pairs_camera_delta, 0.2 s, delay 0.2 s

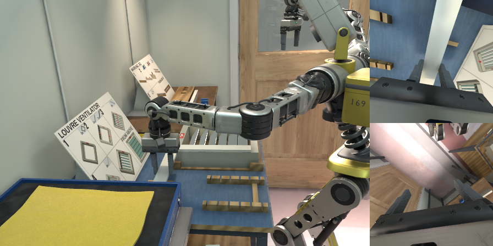R 499 -368 1603, 6 93 36, -70 29 -65, 110. L -69 150 1076, 5 93 36, -99 0 15, 38. Base. Camera 609, -6 -93 -36

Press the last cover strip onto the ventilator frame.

R: position x=+0 y=+0 z=+0 | L: position x=+27 y=-58 z=+38 rotation rx=-1.0 ry=-11.2 rz=-4.5 grip=-38 | base forward=+0 left=+0 turn_left=+0.0
